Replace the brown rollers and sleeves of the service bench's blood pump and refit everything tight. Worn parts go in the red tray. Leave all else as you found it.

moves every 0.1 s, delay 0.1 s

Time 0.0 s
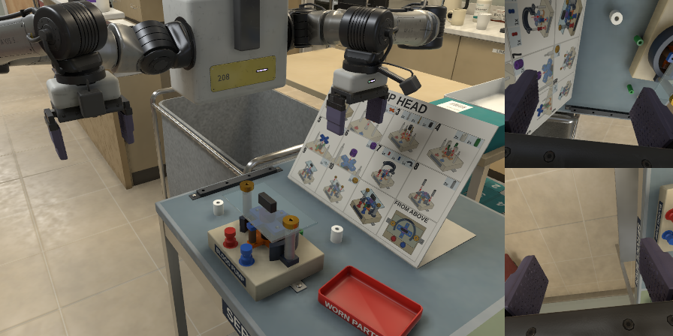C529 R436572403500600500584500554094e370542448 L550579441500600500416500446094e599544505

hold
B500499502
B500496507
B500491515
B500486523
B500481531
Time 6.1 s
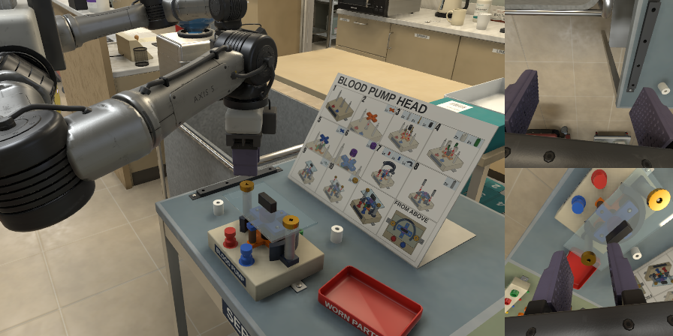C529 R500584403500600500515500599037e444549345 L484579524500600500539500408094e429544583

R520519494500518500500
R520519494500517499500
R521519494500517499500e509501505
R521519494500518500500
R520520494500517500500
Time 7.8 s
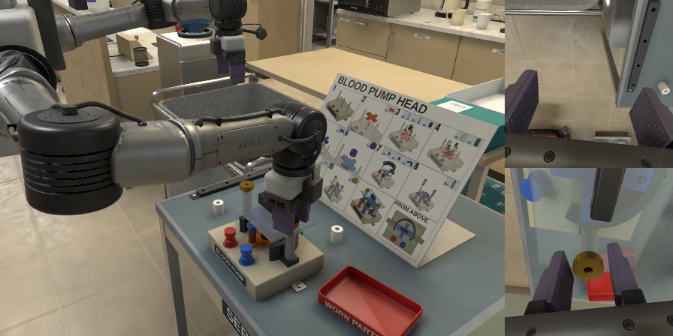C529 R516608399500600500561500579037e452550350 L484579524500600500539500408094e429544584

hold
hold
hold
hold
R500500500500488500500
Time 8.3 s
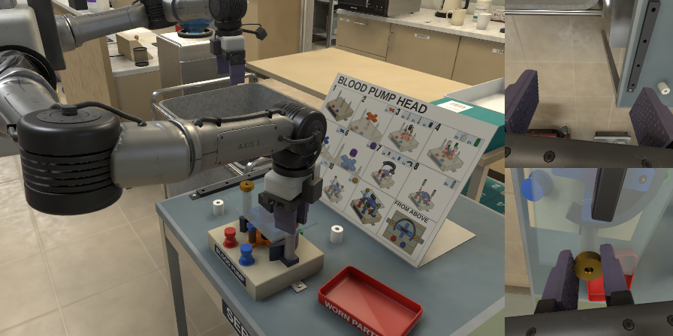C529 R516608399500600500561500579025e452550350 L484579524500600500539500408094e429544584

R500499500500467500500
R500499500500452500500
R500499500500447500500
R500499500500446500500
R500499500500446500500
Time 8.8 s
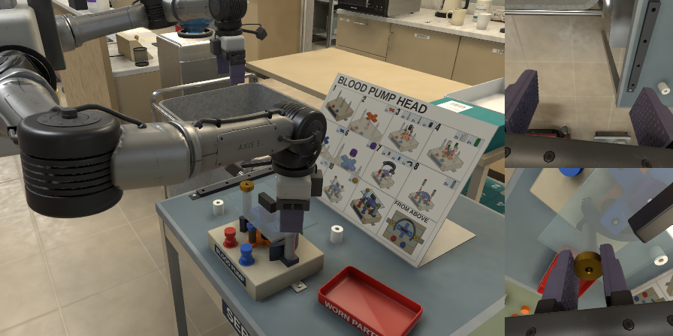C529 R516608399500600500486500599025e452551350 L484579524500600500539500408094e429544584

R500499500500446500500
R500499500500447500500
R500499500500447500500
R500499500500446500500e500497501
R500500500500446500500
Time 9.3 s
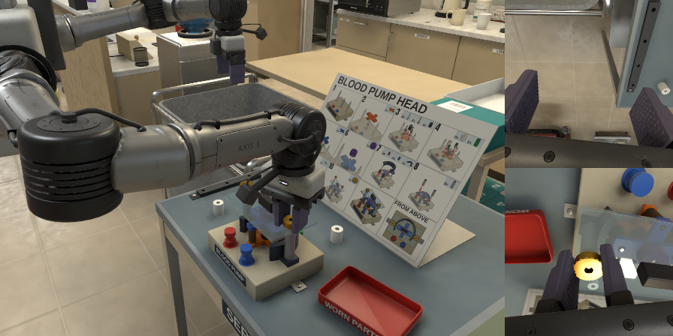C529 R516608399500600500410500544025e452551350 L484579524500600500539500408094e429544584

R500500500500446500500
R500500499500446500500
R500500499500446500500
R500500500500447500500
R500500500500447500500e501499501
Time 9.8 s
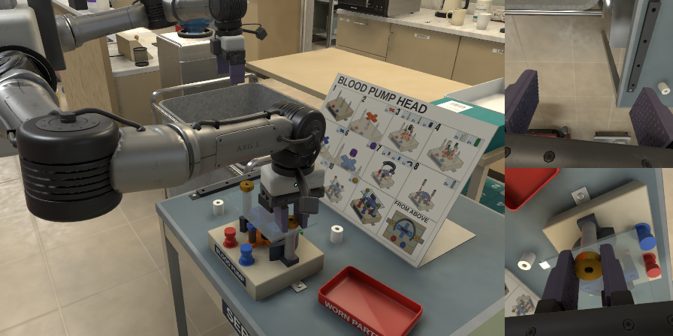C529 R516608399500600500414500450025e451551350 L484579524500600500539500408094e429544583

R500500500500446500500
R500500500500446500500
R500500499500446500500
R500500500500446500500e500498501
R500500500499447500500
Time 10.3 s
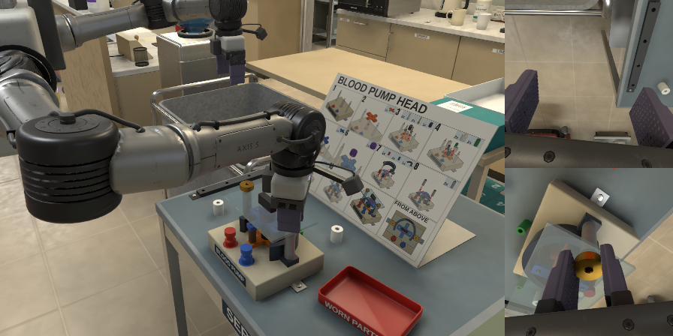C529 R516608399500600500494500400025e451551350 L484579524500600500539500408094e429544584

R500500500499446500500
R500500500500458500500
R500500500500479500500
hold
hold
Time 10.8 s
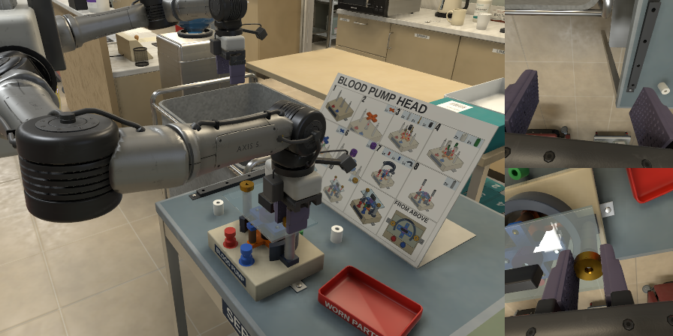C529 R516608399500600500550500413025e451551350 L484579524500600500539500408094e429544583

R500500500500500500512
hold
hold
hold
R500500500500504500500
R500500500500523500500
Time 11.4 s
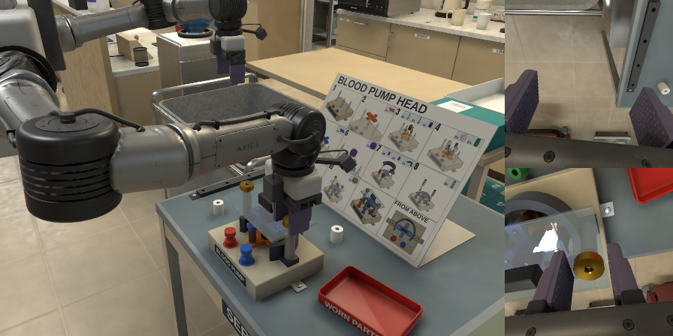C529 R516608399500600500549500413037e451551350 L484579524500600500539500408094e429544583

R500500500500544500500
R500500500500555500500e500496501
R500500500500557500500
R501499500500557500500
R500500500500557500500
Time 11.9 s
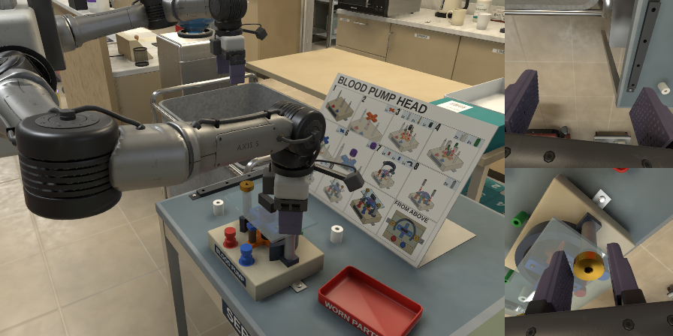C529 R516608399500600500468500405037e451551350 L484579524500600500539500408094e429544583

R500500500500557500500
R500500500500557500500
R500500500500557500500
R500500500500558500500e500496501
R500500500500557500500
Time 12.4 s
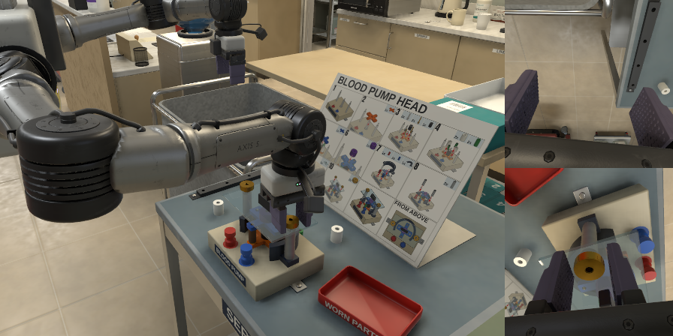C529 R516608399500600500402500480037e451551350 L484579524500600500539500408094e429544583

R500499500500557500500
R500501500500557500500
R500500500500557500500
R500500500500557500500
R500500500500557500500e499497500
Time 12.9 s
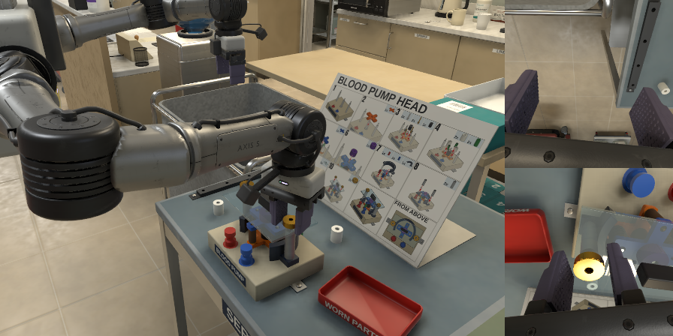C529 R516608399500600500433500575037e452551350 L484579524500600500539500408094e429544583

R500500500500557500500
R500499500500557500500
R500500500500557500500
R500501500500557500500
R500500500500557499500
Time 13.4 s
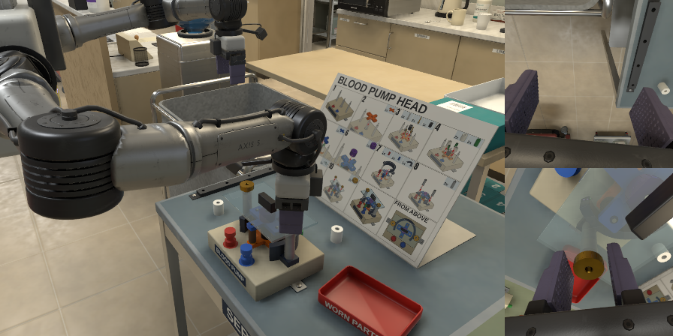C529 R516608399500600500531501595037e452551350 L484579524500600500539500408094e429544583

R500500499500558499500e499498500
R500500500500557500500
R500500500500557500500
R500500500500557500500
R499500500500557500463
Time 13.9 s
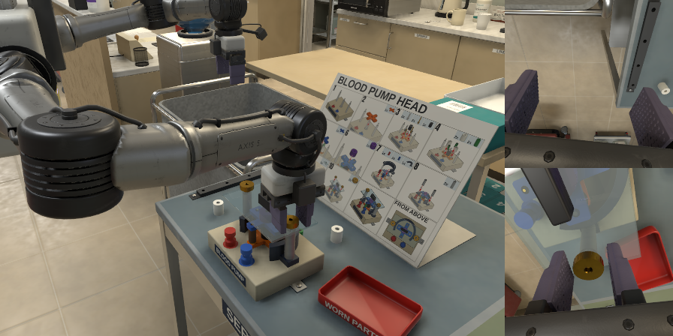C529 R516608399500600500599500510037e452551350 L485579524500600500539500408094e429544583

R500500500500557500500e499497500
R500500500500553499500
R501499500500534499500
R500500500500509500500
R500500500500479500500
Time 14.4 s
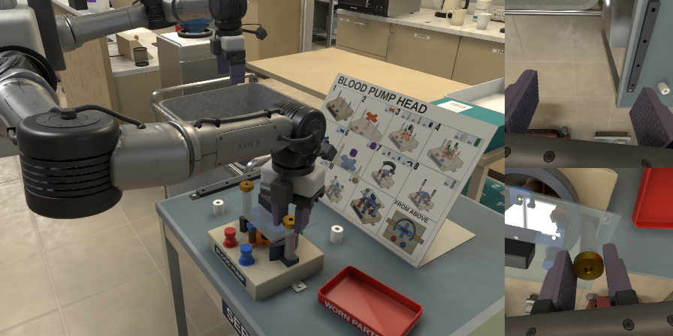C529 R516608399500600500582500443027e451551350 L484579524500600500539500408094e429544583

R500500500500456500500
R500500500500445500500
R500500500500443500500
R500500500500443500500e499497500
R500500500500442500500
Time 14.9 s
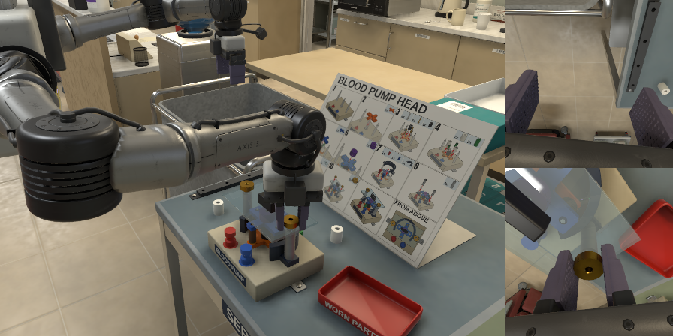C529 R516608399500600500595500533027e451551350 L484579524500600500539500408094e429544583

R500500500500442500500
R500500500500443500500
R500500500500443500500
R500500500500443500500
R500500500500443500500e500497501
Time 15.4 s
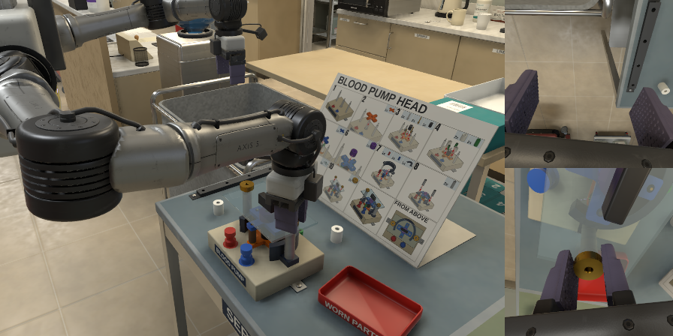C529 R516608399500600500529500596027e451551350 L484579524500600500539500408094e429544583

R500500500500442500500
R500500500500443500500
R500500500500443500500
R500500500500443500500
R500500500500443500500
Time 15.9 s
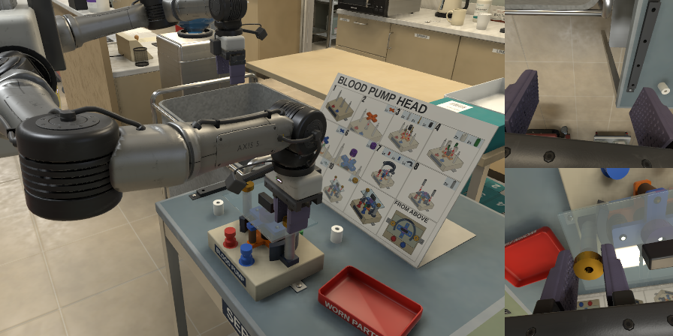C529 R516608399500600500432500574027e451551350 L484579524500600500539500408094e429544583

R500500500500442500500e499497500
R500500500500442500500
R500500500500443500500
R500500500500443500500
R500500500500443500500
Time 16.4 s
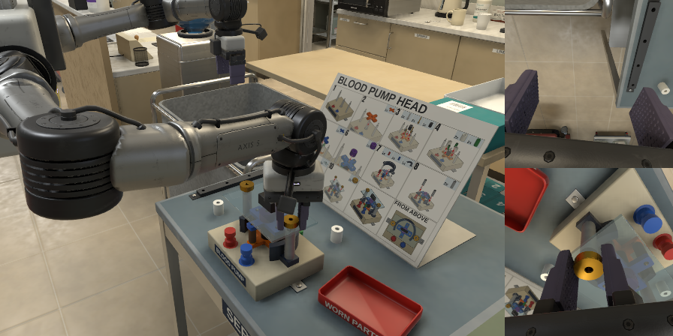C529 R516608399500600500402500478027e451551350 L484579524500600500539500408094e429544583

R500500500500443500500
R500500500500443500500e500496501
R500500500500442500500
R500500500500442500500
R500500500500443500500
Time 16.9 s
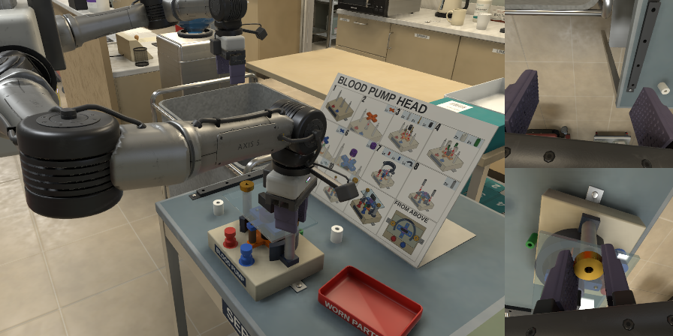C529 R516608399500600500470500404027e452551350 L484579524500600500539500408094e429544583

R500500500500443500500
R500500500500447500500
R500500500500466500500
R500500500500487500500
hold
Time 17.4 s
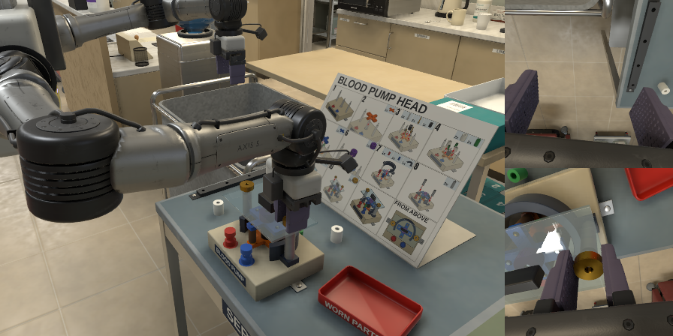C529 R516608399500600500549500413027e451551350 L484579524500600500539500408094e429544584

hold
R500500500500500500510
hold
hold
hold
R500500500500504500500
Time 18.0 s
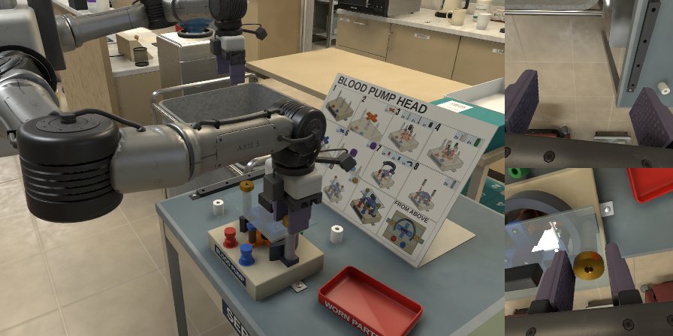C529 R516608399500600500550500414037e451552350 L484579524500600500539500408094e429544583

R500500500500523500500
R500500500500544500500e499498500
R500500500500555500500
R500500500500557500500
R500501500500557500500
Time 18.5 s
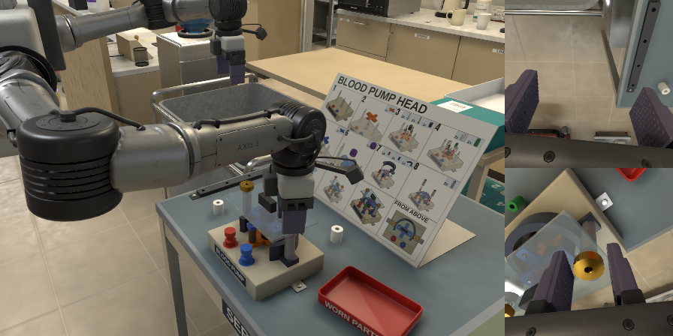C529 R516608399500600500489500401037e451551350 L484579524500600500539500408094e429544583

R500500500500557500500e499497500
R500500500500557500500
R501499500500558500500
R500501500500558500500
R500500500500557500500
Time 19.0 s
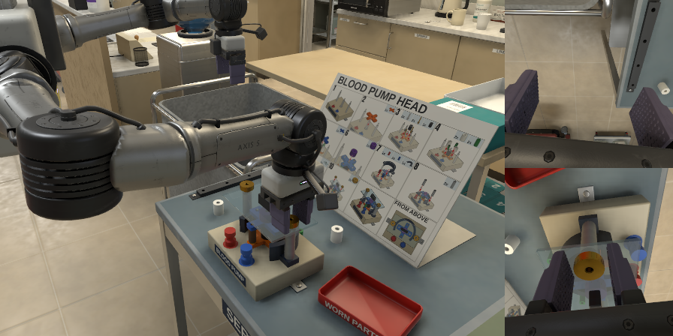C529 R516608399500600500405500470037e451551350 L484579524500600500539500408094e429544583

R500500500500556500500e499498500
R500500500500557500500
R500500500500557500500
R500500500500557500500
R500500500500557500500
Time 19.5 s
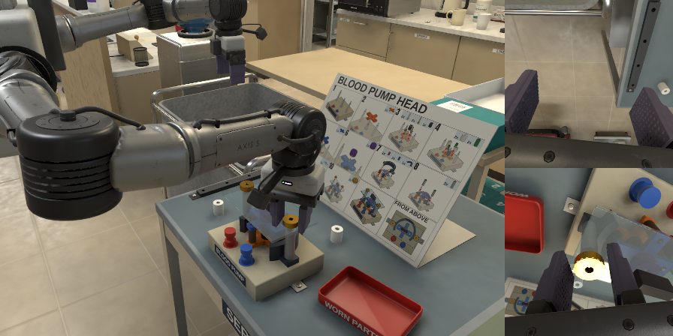C529 R516608399500600500419500559037e451551350 L484579524500600500539500408094e429544583

R500500500500557500500e499497500
R500500500500557500500
R500499500500558500500
R500500500500557500500
R500500500500557500500
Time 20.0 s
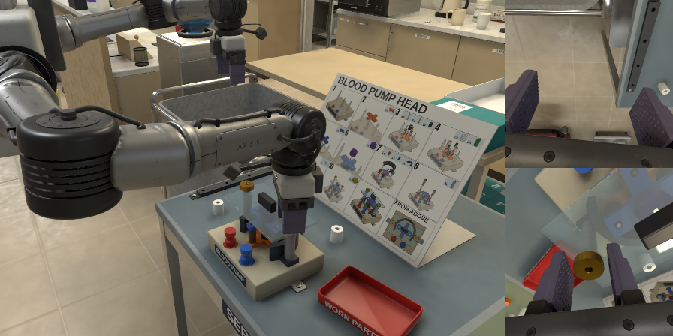C529 R516608399500600500511500599037e451551350 L484579524500600500539500408094e429544583

R500500500500557500500e499497500
R500500500500558500500
R500500500500557500500
R499501499500557500500
R500500500500557500500
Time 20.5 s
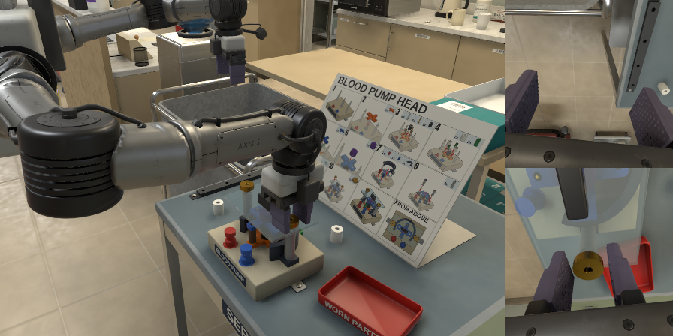C529 R516608399500600500591500541037e452551350 L484579524500600500539500408094e429544583

R500500500500557500463
R500500500500557499500e499497500
R500500500500554499500
R500499500500534500500
R500500500500509500500
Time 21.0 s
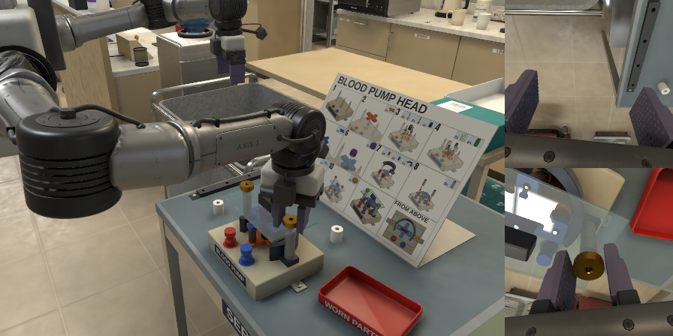C529 R516608399500600500584500446027e451550350 L484579524500600500539500408094e429544583

R500500500500479500500
R500499500500455500500
R500499500500444500500
R500499500500443500500
R500499500500443500500e500496501
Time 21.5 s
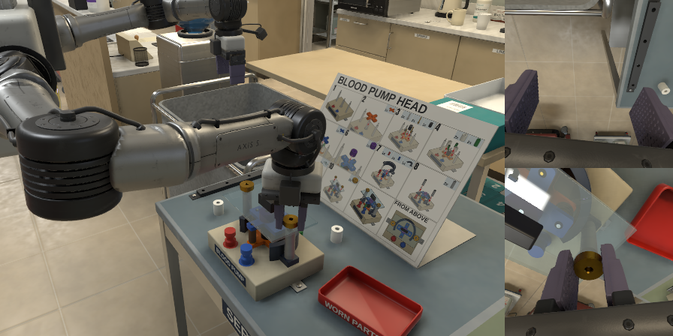C529 R516608399500600500599500513026e451551350 L484579524500600500539500408094e429544583

R500499500500443500500
R500499500500443500500
R500500500500443500500
R500500500500443500500
R500500500500443500500
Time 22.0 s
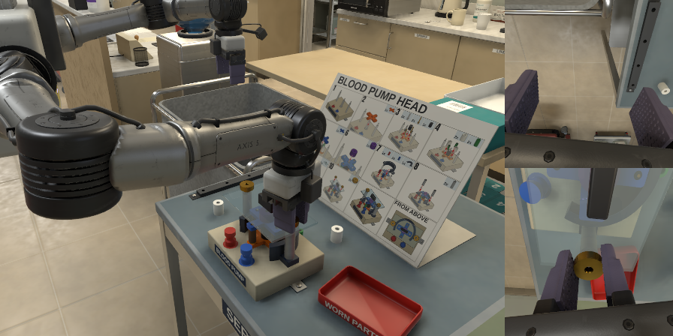C529 R516608399500600500539500592026e451551350 L484579524500600500539500408094e429544583

R500500500500443500500
R500500500500443500500e499498500
R500500500500443500500
R500500500500442500500
R500500500500442500500
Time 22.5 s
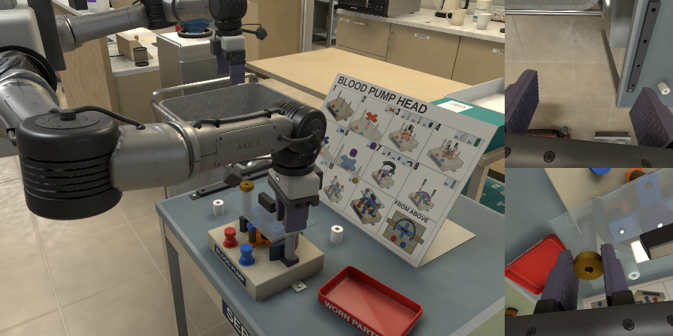C529 R516608399500600500449500586026e451551350 L484579524500600500539500408094e429544583

R500500500500443500500
R500500499500443500500e499497500
R500500499500442500500
R500500499500443500500
R500500499500443500500
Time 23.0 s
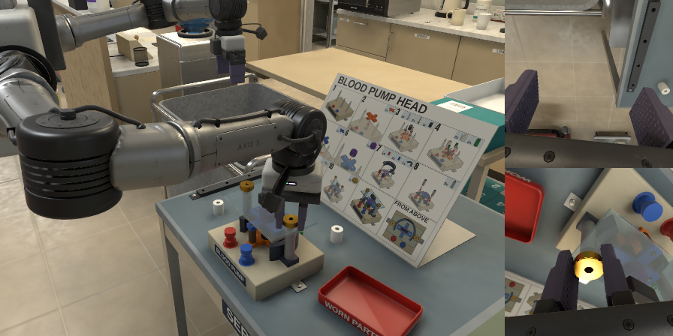C529 R516607399500600500401500488026e451551350 L484579524500600500539500408094e429544583

R500500500500443500500
R500500500500443500500
R500500500500443500500e499498500
R500500499500443500500
R500500500500442500500
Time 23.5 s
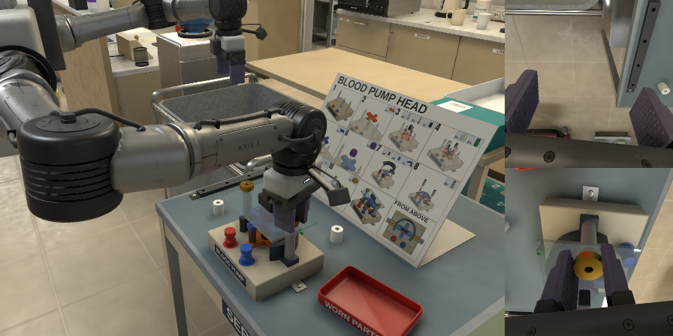C529 R516607399500600500451500413026e451551350 L484579524500600500539500408094e429544583

R500500500500442500500
R500500500500443500500
R500500500500447500500e499497500
R500500500500466500500
R500500500500487500500
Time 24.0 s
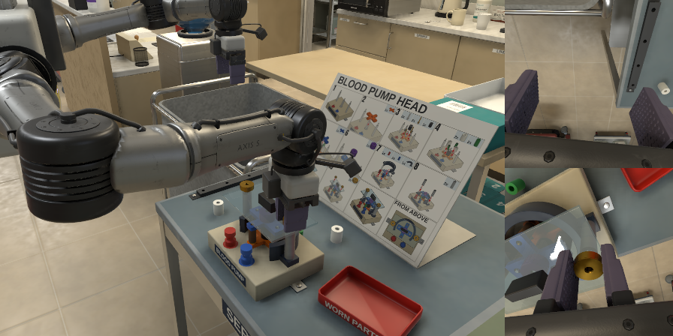C529 R516607399500600500546500411026e451551350 L485579524500600500539500408094e429544583

hold
hold
R500500500500500500511
hold
hold
hold
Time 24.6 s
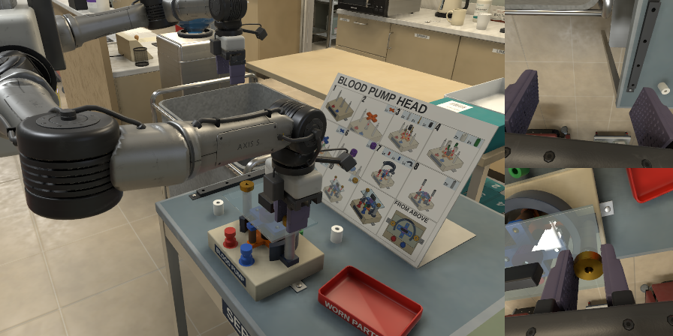C529 R516607399500600500550500414034e451551350 L484579524500600500539500408094e429544583

hold
hold
R500500500500504500500
R500500500500523500500
R500500500500544500500
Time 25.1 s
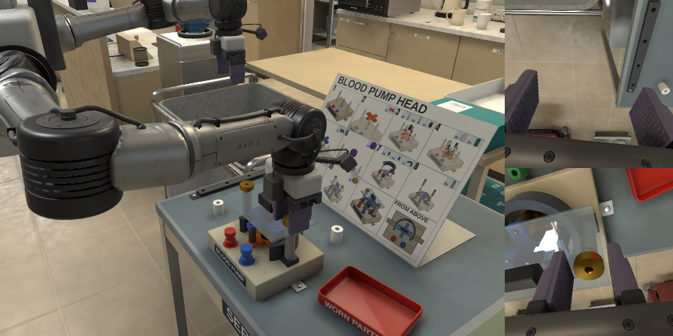C529 R516607399500600500530500404037e452551350 L484579524500600500539500408094e429544583

R500500500500555500500
R500500500500557500500
R500500500500557500500e499498500
R500500500500557500500
R501500500500557499500
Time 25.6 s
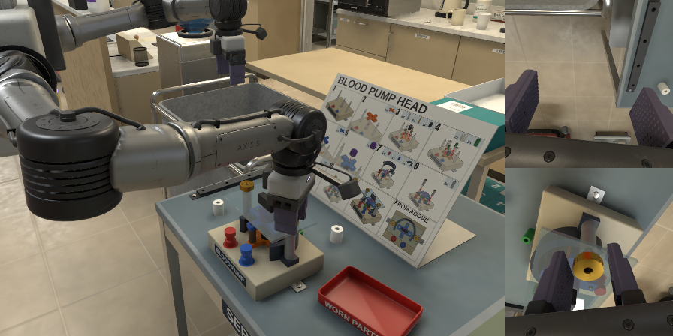C529 R516607399500600500441500419037e451551350 L484579524500600500539500408094e429544583

R500501500500558500500
R500500500500557500500
R500500500500557500500e500496501
R500500500500557500500
R500499500500558500500
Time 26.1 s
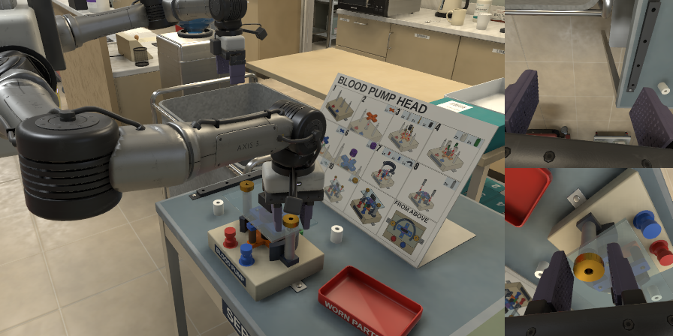C529 R516607399500600500402500521037e451550350 L484579524500600500539500408094e429544583

R500500500500557500500
R500500500500557500500
R500500500500557500500
R500500500500557500500
R500500500500557500500e499497500
